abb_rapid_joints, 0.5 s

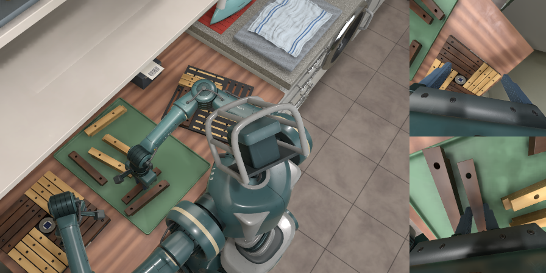R joints 93 -10 -102 82 -86 77 1, 363 140 883, 1 0 -100, 100 2 1, 25. L joints 8 88 18 115 -81 114 -121, 321 432 1058, 0 0 -100, -53 85 0, 110. Torso joints 370. Base. Camera -206 563 2399, 31 -41 -86, -73 -68 6
T_ROB_R: MoveAbsJ [92.6,-10.3,-102.4,82.4,-86.2,77.4,1.0], vmax, fine, tool0;
T_ROB_R: g_MoveTo 25.1;
T_ROB_L: MoveAbsJ [7.7,87.7,17.7,115.5,-80.7,114.0,-120.6], vmax, fine, tool0;
T_ROB_L: g_MoveTo 110.0;
Set_torso [370.1];
Set_base [0.0,0.0,0.0];

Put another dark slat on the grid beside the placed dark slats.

T_ROB_R: MoveAbsJ [96.6,1.5,-99.2,89.3,-83.2,80.9,-7.9], vmax, fine, tool0;
T_ROB_R: g_MoveTo 1.3;
Set_base [-0.1,-0.1,0.0];
